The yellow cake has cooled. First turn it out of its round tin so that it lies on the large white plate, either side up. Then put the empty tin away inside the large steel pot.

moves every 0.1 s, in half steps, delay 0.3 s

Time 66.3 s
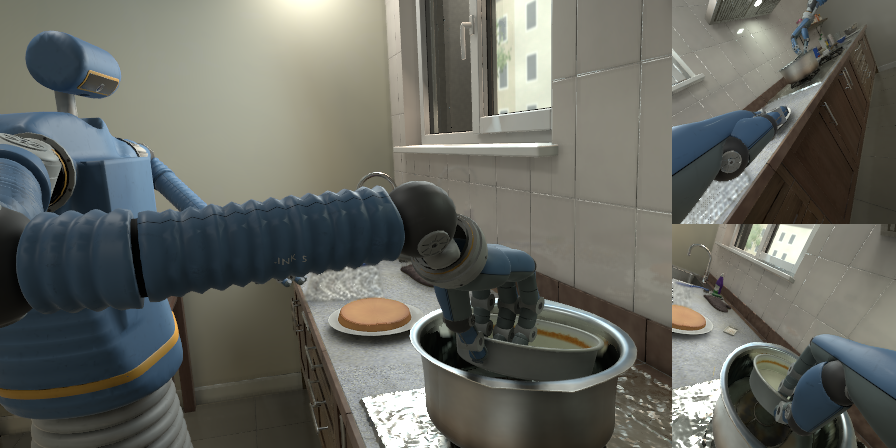C509 R546580423513596523570474567000t527563697i536587700m507584699r479593693e414521355 L429619623522596485420527554046t592335619i547271654m507255662r470274662e315503704

R506548510477498521500e566510547
R506544510477498521500e568506549
R504540508477498519500e566506549
R502534506477498517500
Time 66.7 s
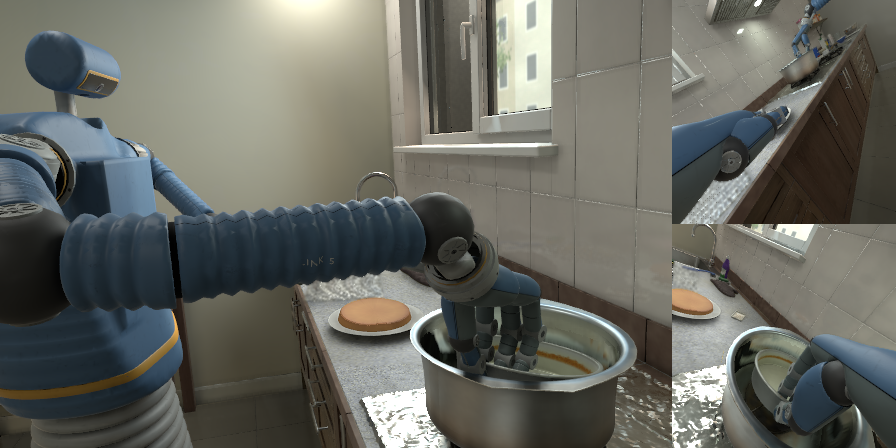C509 R546590423503599514571488569000t527562697i536586700m507584699r479593692e420523359 L428619623523596485420527554046t592335619i547271654m507255662r470274662e315503704

R500530506479498515500
R498526504483498513500
R496522502488498510500
hold
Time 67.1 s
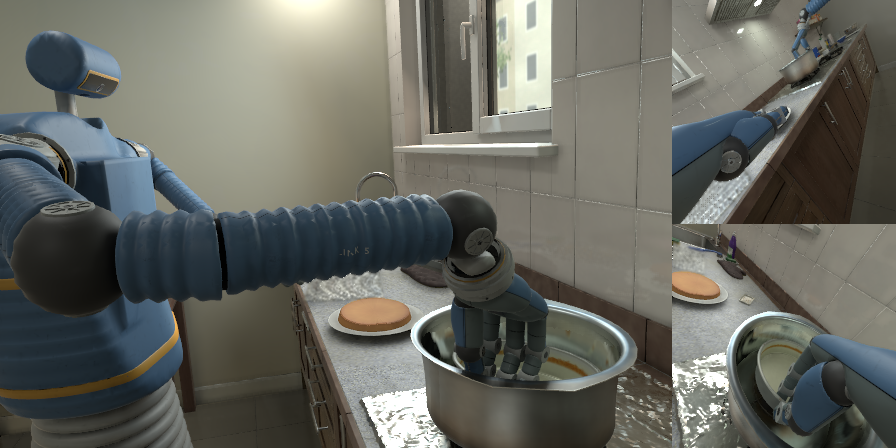C509 R547596424492600504571503571000t527561698i536585699m507583699r479592692e429523366 L429619623522596485420527554046t592335619i547271654m507255662r470274662e315503704

R496508498492500504500
hold
R494504500t503534487i500483493
hold
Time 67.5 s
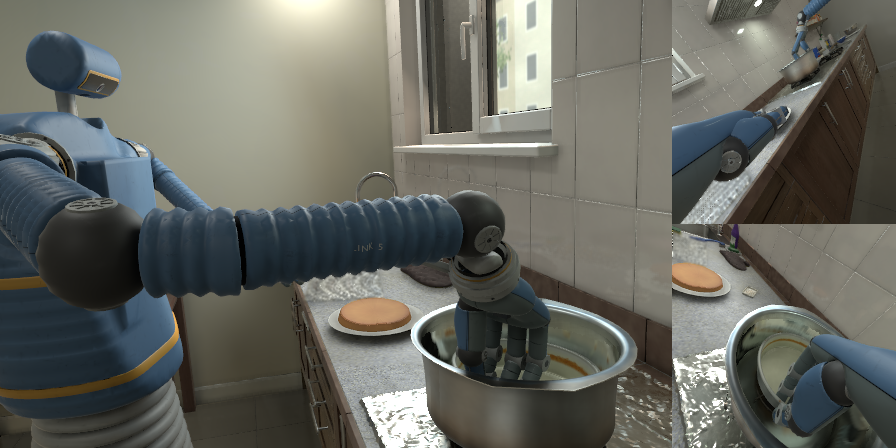C509 R547599424489599500570508571000t527558698i536585699m507584699r479592692e433523369 L428619623523596485420527554046t592335619i547271654m507255662r470274662e315503704

hold
R498496500500500498500
hold
R498496500500500500500
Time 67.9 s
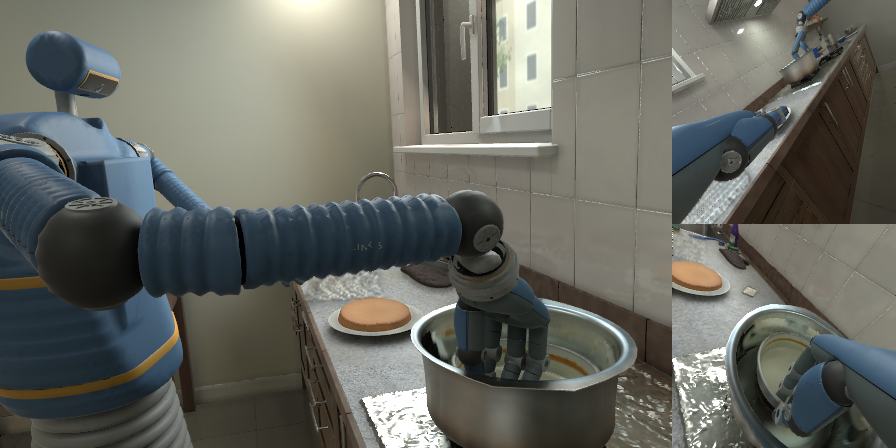C509 R547599424489599499570509570000t527558698i537585699m507584699r479592692e433523369 L428619623523596485420527554046t592335619i547271654m507255662r470274662e315503704

hold
R496500502
Rt502533488i499485494m500493497
R496504502492498508500t501516495i499493497m500496498
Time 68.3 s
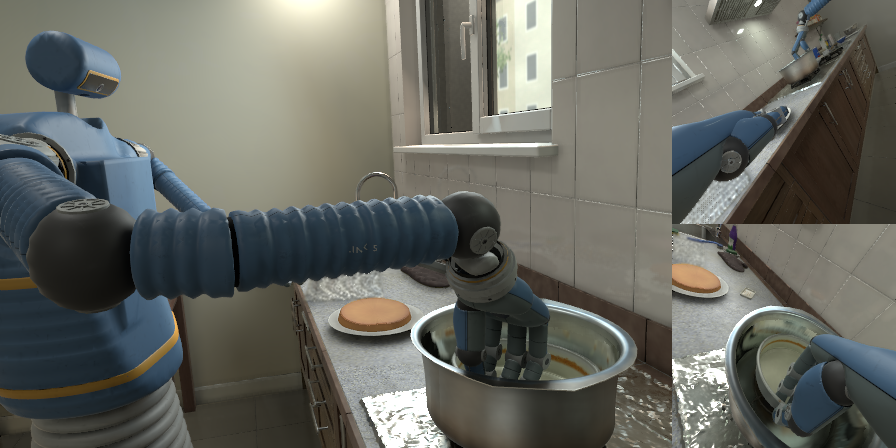C509 R547599424491600501571506570000t527559698i537585699m508583698r479592692e431523368 L428619623523596485420527554046t592335619i547271654m507255662r470274662e315503704

R494508502488498512500t500499500i500501500m501500500
R494510502485498513500t500498500i500501500m500501500r500502500
R496506500485498513500t500498500i500502500m500503500r500504500
R498498502488498512500t500499499i500504500m500504500r500505500
R498496500490500510500t500495499i500512501m500510500r500510501
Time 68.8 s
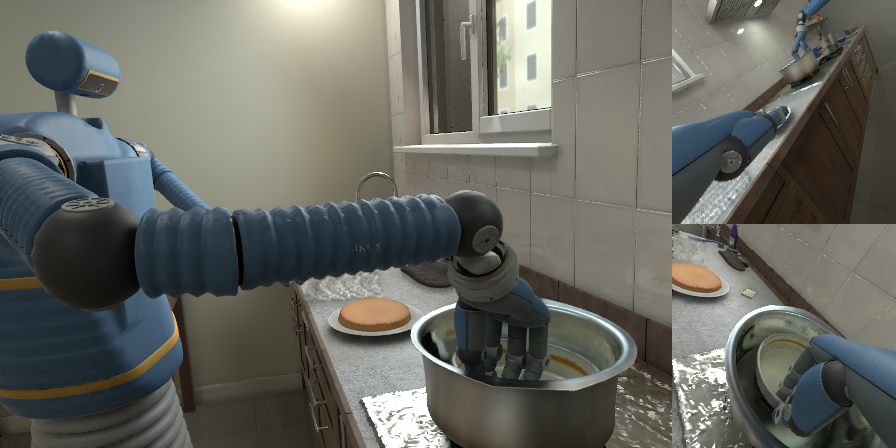C509 R547599424489599499570509571002t527557699i537586699m508584699r479592692e433523369 L428619623522596485420527554046t592335619i547271654m507255662r470274662e315503704

R498490502492500506500t499494499i500514501m500513501
R498480502t499496499i500510500m499510501r499504501
R498456500500500498500t499501500i500503500r499498501
R496430498502500496500i500499500r499496501e498482496
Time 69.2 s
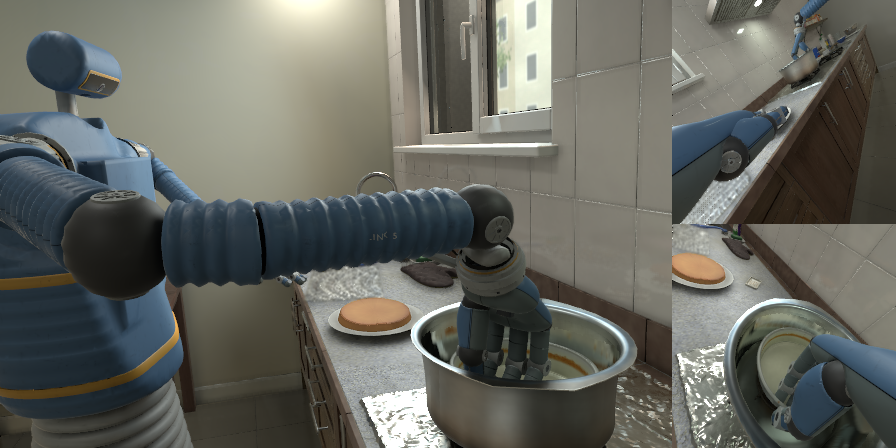C509 R546600424482598493569518570011t527552698i537591699m508589698r479598692e437522373 L429619623522596485420527554046t592335619i547271654m507255662r470274662e315503704

R494404498506500494500e492478490
R494384498508500492500r500499500e492472488
R486372499512500488500e477472475
R470368499517500485500e456472458
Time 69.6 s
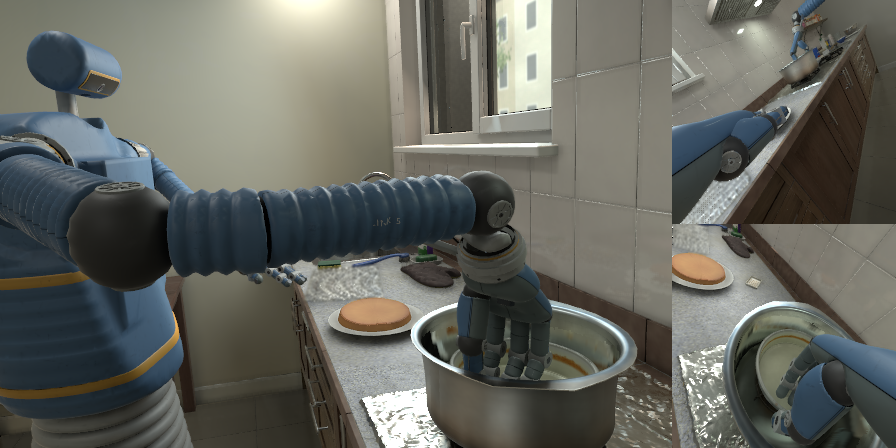C509 R546595424481598491569519570024t526550698i537600700m507599700r478601694e438519373 L429619623522596485420527554046t592335619i547271654m507255662r470274662e315502704

R450380500521500479500e428480439
R432394501525500473500
R418412501529502469500
R412424503531502467500
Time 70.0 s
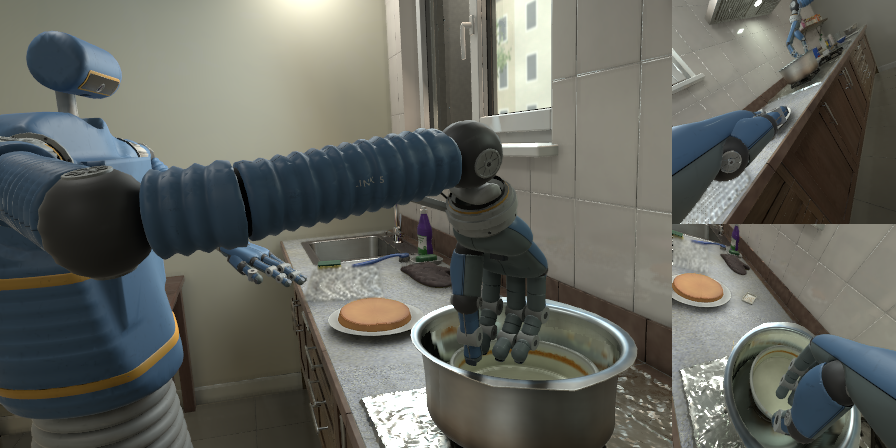C509 R545577424487599496570511571022t526551698i537599700m507599700r478600694e433515368 L428619623522596485420527554046t592335619i547271654m507255662r470274662e315502704

R412434505531500469500
R420440505531500473500
R434452505525500479500
R452466504519500485500
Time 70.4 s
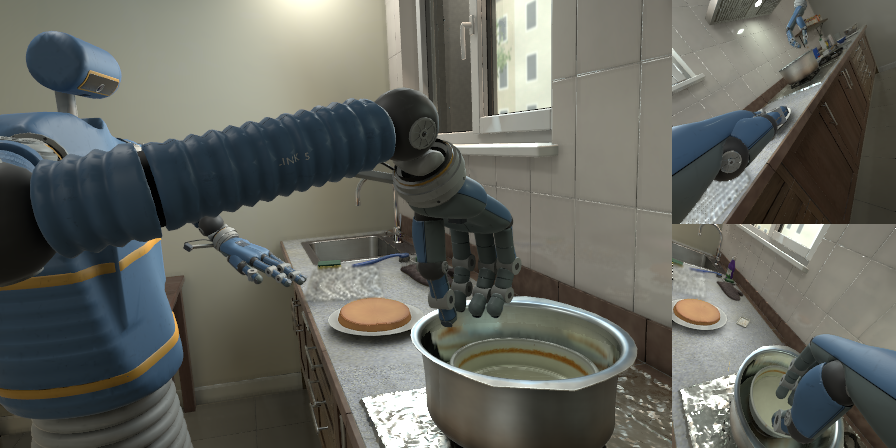C509 R535562425505599509571490570022t526551698i537599700m507599700r478600694e414512354 L428619623523596485420527554046t592335619i547271654m507255662r470274662e315502704

R470480503512500492500
hold
hold
hold
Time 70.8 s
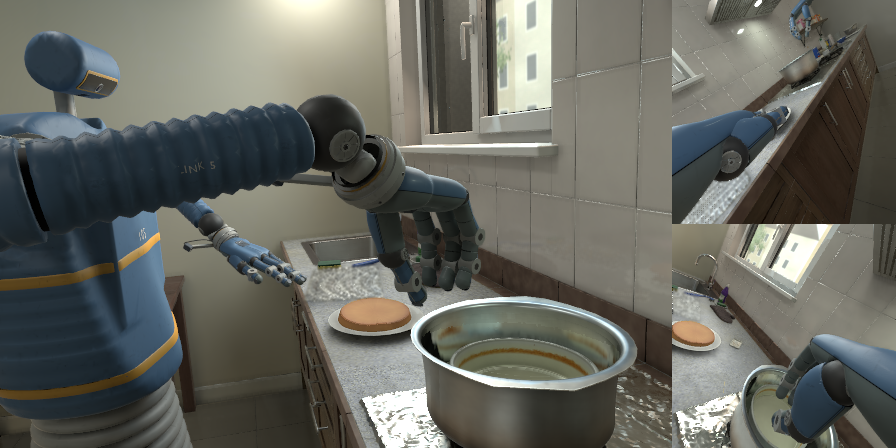C509 R525554426520596522568470567022t526551698i537599700m507599700r478600694e395509346 L428619623523596485420527554046t592335619i547271654m507255662r470274662e316503704

hold
hold
hold
R496496502
